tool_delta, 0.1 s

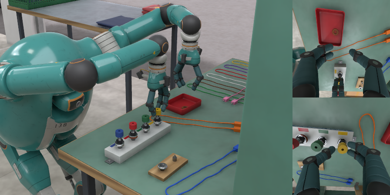R 39 609 1198, 1 100 0, 53 -1 85, 30, tips 0 -24 145, 12 23 146, -12 23 146. L 161 578 1347, 0 100 0, 76 0 -65, 40, tips 0 29 145, 12 -28 146, -12 -28 146. Base. Camera 704, 0 42 91, 100 0 0

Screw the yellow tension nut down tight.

R499501500500500444499t500500500i500500500m500500500 L500500500500500500501t500500500i500501500m500501500 B500500500
